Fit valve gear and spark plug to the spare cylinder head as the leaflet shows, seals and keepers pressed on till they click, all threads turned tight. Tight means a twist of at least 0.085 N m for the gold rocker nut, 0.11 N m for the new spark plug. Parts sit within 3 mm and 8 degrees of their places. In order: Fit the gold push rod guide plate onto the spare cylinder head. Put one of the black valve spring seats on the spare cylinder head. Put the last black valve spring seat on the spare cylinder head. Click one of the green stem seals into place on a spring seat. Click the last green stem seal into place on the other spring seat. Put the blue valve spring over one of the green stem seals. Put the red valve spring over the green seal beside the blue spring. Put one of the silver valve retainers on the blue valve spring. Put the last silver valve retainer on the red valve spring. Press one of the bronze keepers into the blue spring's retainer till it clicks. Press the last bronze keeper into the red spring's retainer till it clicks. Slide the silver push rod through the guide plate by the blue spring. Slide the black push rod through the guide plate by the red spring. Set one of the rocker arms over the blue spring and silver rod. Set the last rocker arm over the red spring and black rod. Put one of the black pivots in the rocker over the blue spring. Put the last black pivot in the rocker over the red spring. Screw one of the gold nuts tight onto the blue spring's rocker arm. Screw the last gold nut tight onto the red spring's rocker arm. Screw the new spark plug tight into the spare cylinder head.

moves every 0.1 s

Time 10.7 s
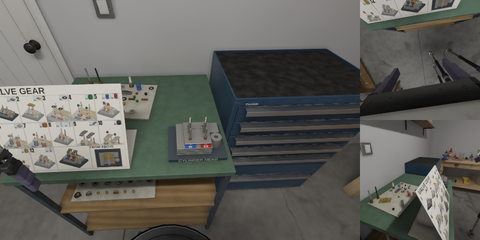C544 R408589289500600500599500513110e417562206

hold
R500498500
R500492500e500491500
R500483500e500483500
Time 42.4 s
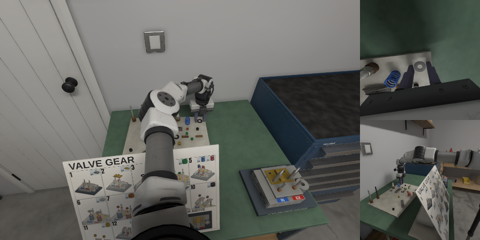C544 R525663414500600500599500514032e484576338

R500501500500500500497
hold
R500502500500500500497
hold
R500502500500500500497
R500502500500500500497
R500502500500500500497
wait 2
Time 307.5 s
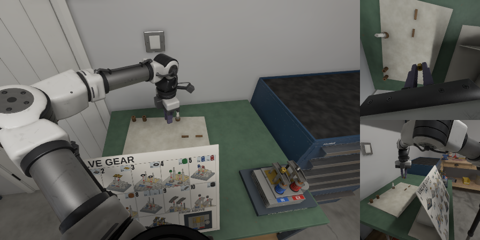C544 R490622373500600501548501412013e431551305

R549498478499473499500
R549500478500473500500e514501515
R549499478500473500500e515504517
R549500478500472499500
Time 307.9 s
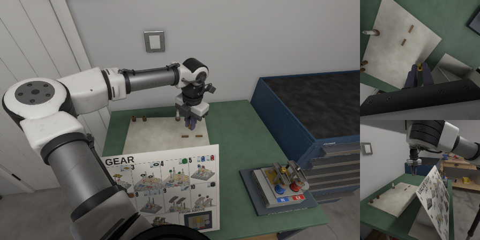C544 R511622363499600500579501439013e437552311

R550500478500472499500
R550499477500473499500e524504521
R549499477500473499500e526506521
R548500478500472499500e530498519
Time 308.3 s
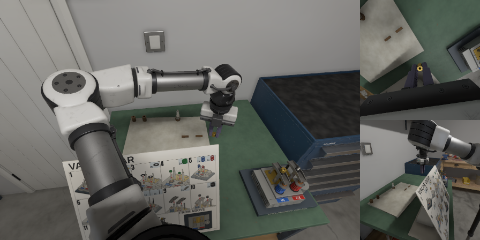C544 R532622353500600500597500475013e447552320

R549499478500472499500e535492518
R550499477500472499500e535505521
R549499477500473500500e537507520
R549500478499473499500e541499516
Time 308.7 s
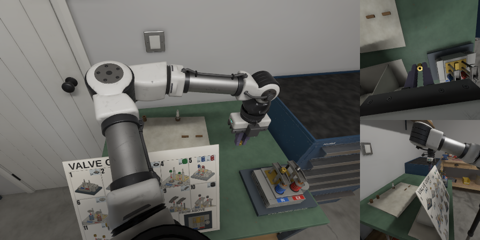C544 R553621343500600500599500516013e463552328

R549499478500472499500
R549499477500472499500
R549499477500473499500e545507512
R549499478500473500500e546510510
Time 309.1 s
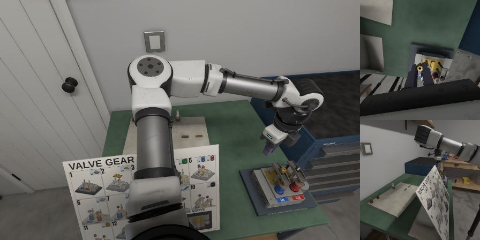C544 R575621334500600500584500555013e482551333

R548500478500473500500e548502505
R546499478500474499500e546496500
R542499480500477499500e541497498
R528505487500484499500e528500498
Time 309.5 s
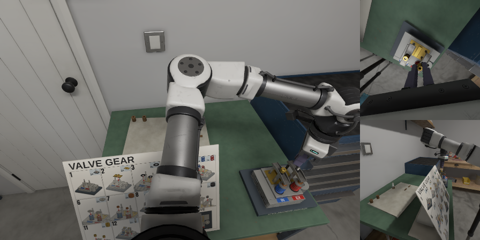C544 R593621325500600500559500581013e503551334

R513509494500492499500
R505507498500497499500
R502504499500499500500
hold
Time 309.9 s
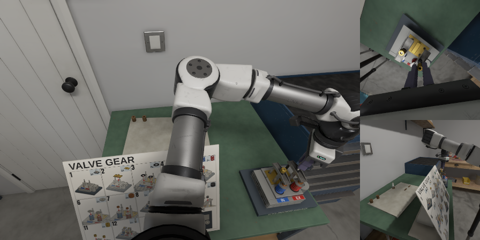C544 R596624324500600500555500583013e507552334

hold
hold
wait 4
R500503500
R500506500499500500500
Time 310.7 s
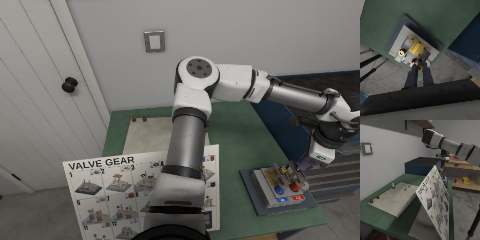C544 R595624324500600500555500583013e507552334

R500507500
R500505500
R500503500
hold
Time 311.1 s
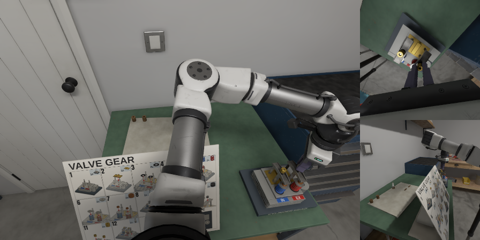C544 R595627324500600499555501583013e507554334

hold
hold
R500502500501500500500
R500504500
R500504500
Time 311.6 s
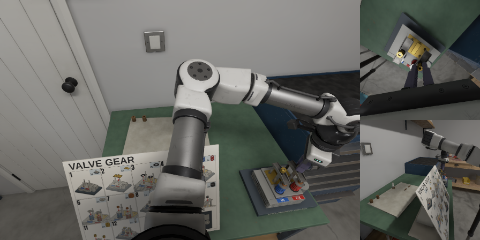C544 R595627324500600500555500583014e507554335

hold
hold
R500502500500515500490
R500502500500532500500e499507502
